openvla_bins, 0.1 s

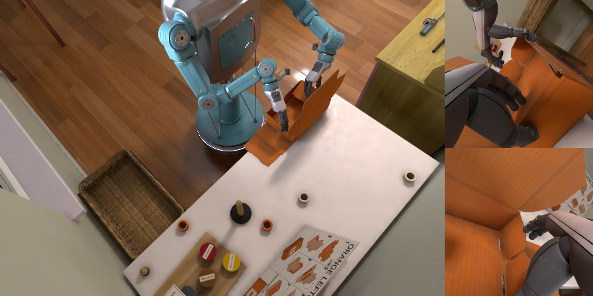R 242 -130 1320, 15 54 83, 21 80 -56, 96, tips 13 -22 117, 21 117 117, 4 117 119. L 394 -241 1341, 22 68 70, 72 -59 36, 37, tips 15 -20 125, 21 -73 125, 4 -73 125. Base. Camera 2021, -11 -43 -90

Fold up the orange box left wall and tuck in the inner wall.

128 128 128 128 128 128 255 128 128 128 128 127 128 128 128 128 128 128 128 128 128 128 92 128 128 128 128 128 128 128 128 128 128 128 128
